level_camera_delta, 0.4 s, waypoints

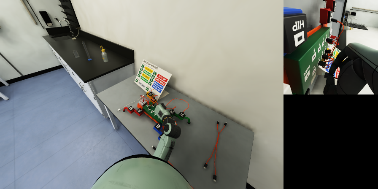R 181 609 466, 52 47 71, -78 -8 62, 1, tips 22 41 129, 25 68 131, 8 54 76, -13 52 68. Base. Head 0 44. Camera 736, 0 69 72, 100 0 0

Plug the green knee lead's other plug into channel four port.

R500500500500500500499t500504498i501496498m500500501r500500500 B500500500
